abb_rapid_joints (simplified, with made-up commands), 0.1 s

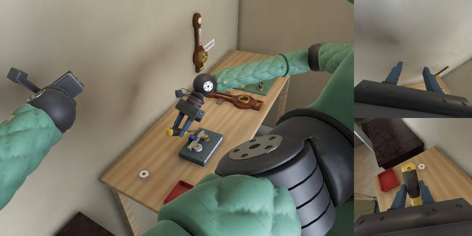R joints 63 38 -81 114 -94 49 -28, 630 80 179, -6 71 -70, 99 10 1, 33. L joints 56 100 -51 143 27 -32 -83, 616 412 537, 95 -24 -21, -14 -91 39, 52. Torso joints 825. Camera -56 457 848, 69 -38 -61, -55 -83 -10
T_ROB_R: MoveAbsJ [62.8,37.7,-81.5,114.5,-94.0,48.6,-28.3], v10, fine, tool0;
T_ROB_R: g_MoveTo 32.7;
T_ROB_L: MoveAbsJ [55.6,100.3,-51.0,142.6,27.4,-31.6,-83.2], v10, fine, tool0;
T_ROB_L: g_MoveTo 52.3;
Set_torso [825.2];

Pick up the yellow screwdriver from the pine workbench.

T_ROB_R: MoveAbsJ [61.8,36.8,-79.8,113.1,-93.8,45.3,-26.8], v200, fine, tool0;
T_ROB_R: g_MoveTo 22.9;
T_ROB_L: MoveAbsJ [55.6,100.3,-51.1,142.7,27.3,-31.6,-83.2], v10, fine, tool0;
